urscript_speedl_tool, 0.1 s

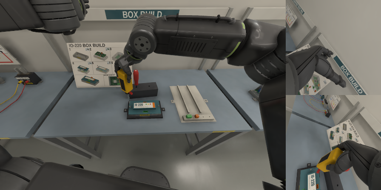R -76 252 323, 0 100 0, -77 0 64, 35, tips 12 17 104, 18 64 106, 4 65 105, -12 64 102, -23 59 91. L -159 14 444, 52 1 85, 85 -4 -52, 81, tips 13 10 103, 18 -89 104, 3 -89 105, -11 -90 102, -24 -88 86. Base. Camera 497, 0 74 67, 100 0 0

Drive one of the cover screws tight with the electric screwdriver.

speedl(in_tool([0.000, 0.000, 0.000, 0.00, 0.00, 0.00]), a=5) # right
rq_move(191) # right
set_thumb([0.000, 0.000, 0.000]) # right
set_index([0.000, 0.000, 0.000]) # right
set_middle([0.000, 0.000, 0.000]) # right
set_ring([0.000, 0.000, 0.000]) # right
set_little([0.000, 0.000, 0.000]) # right
speedl(in_tool([0.000, 0.000, 0.000, 0.00, 0.00, 0.00]), a=5) # left
rq_move(0) # left
set_thumb([0.000, 0.000, 0.000]) # left
set_index([0.000, 0.000, 0.000]) # left
set_middle([0.000, 0.000, 0.000]) # left
set_ring([0.000, 0.000, 0.000]) # left
set_little([0.000, 0.000, 0.000]) # left
set_base([0.000, 0.000, 0.00])
